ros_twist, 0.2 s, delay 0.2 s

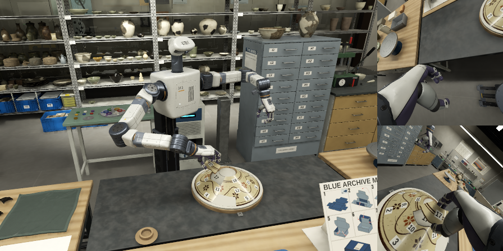R 567 -224 176, 12 31 -94, 31 89 34, 46, tips 15 16 124, 24 77 126, 6 76 125, -10 42 56, -22 42 51. L 450 368 213, -34 -1 -94, -94 0 34, 51, tips 15 -14 125, 24 -80 125, 7 -80 125, -10 -40 66, -22 -39 59. Base. Camera 1319 -1001 849, -70 60 -40, 66 76 -2

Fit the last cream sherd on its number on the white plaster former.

right_twist: {linear: {x: 0.002, y: 0.005, z: -0.036}, angular: {x: 0.00, y: 0.00, z: 0.00}}
right_gripper: {position: 0.031}
right_thumb: {thumb_x: 0.000, thumb_y: 0.000, thumb_z: 0.000}
right_index: {index_x: 0.000, index_y: 0.000, index_z: 0.000}
right_middle: {middle_x: 0.000, middle_y: 0.000, middle_z: 0.000}
right_ring: {ring_x: 0.000, ring_y: 0.000, ring_z: 0.000}
right_little: {little_x: 0.000, little_y: 0.000, little_z: 0.000}
left_twist: {linear: {x: 0.000, y: 0.000, z: 0.000}, angular: {x: 0.00, y: 0.00, z: 0.00}}
left_gripper: {position: 0.051}
left_thumb: {thumb_x: 0.000, thumb_y: 0.000, thumb_z: 0.000}
left_index: {index_x: 0.000, index_y: 0.000, index_z: 0.000}
left_middle: {middle_x: 0.000, middle_y: 0.000, middle_z: 0.000}
left_ring: {ring_x: 0.000, ring_y: 0.000, ring_z: 0.000}
left_little: {little_x: 0.000, little_y: 0.000, little_z: 0.000}
cmd_vel: {linear: {x: 0.000, y: 0.000}, angular: {z: 0.00}}
